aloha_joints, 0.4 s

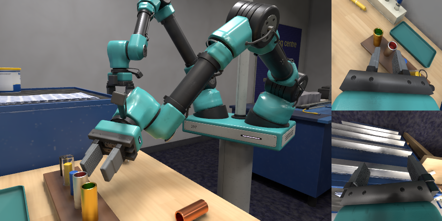R joints -1 21 125 -33 39 24, 500 -307 149, 0 0 -100, -8 100 0, 94. L joints -9 64 83 -129 45 -41, 879 86 79, 83 28 -48, 37 -93 8, 32. Camera 1110 440 257, -76 -63 -17, -64 77 1
[-0.152, 1.125, 1.455, -2.255, 0.793, -0.715, 0.34, -0.025, 0.374, 2.187, -0.580, 0.675, 0.425, 1.00]

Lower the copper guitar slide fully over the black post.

[-0.161, 1.090, 1.486, -2.102, 0.803, -0.531, 0.34, -0.025, 0.374, 2.188, -0.581, 0.675, 0.425, 1.00]
